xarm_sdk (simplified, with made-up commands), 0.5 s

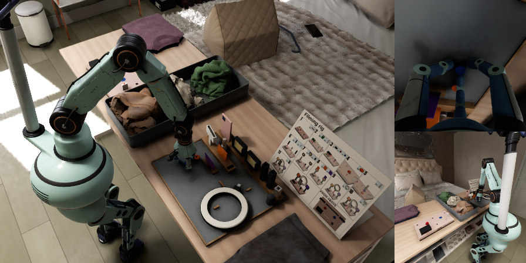R 234 -349 824, 1 0 -100, 58 81 1, 31, tips 0 -24 146, 20 12 147, -21 12 147. Base. Camera -498 -999 2098, 53 42 -74, 62 -78 -1
arm.set_servo_cartesian([234.1, -348.5, 824.1, 179.5, 0.3, 144.3])
arm.set_gripper_position(188)
arm.move_thumb(0.0, -23.5, 146.1)
arm.move_index(20.5, 11.9, 146.6)
arm.move_middle(-20.6, 12.2, 146.8)
base.move(0.0, 0.0, 0.0)

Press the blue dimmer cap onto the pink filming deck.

arm.set_servo_cartesian([234.1, -348.6, 824.1, 179.5, 0.4, 144.3])
arm.set_gripper_position(131)
arm.move_thumb(0.0, -19.5, 147.1)
arm.move_index(16.5, 8.9, 146.6)
arm.move_middle(-15.6, 9.2, 146.8)
